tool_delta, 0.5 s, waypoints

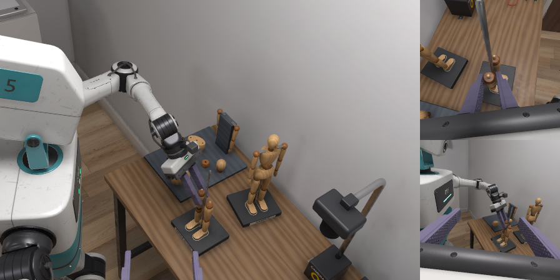R -1 902 498, -7 21 98, 100 3 7, 128. L 103 1181 866, 48 82 -31, -55 0 -84, 26. Base. Camera 1346, 8 73 68, 99 -11 0

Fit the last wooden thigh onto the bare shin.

L493500509500501500494 B500500500
